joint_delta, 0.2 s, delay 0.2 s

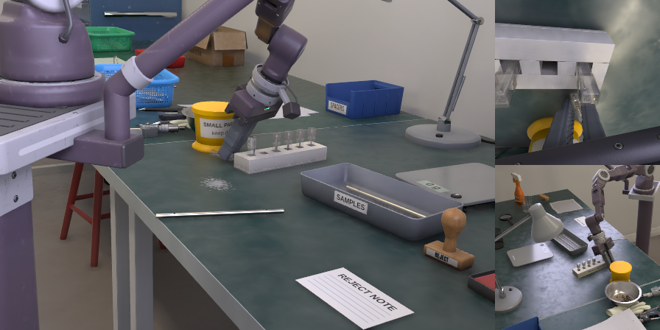R joints 35 84 52 66 -33 43 -70, 650 -33 18, 16 48 -86, -95 32 0, 13. Camera -510 -431 373, 91 28 -30, 31 -95 4

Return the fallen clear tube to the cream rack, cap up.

R519454509526516522506496
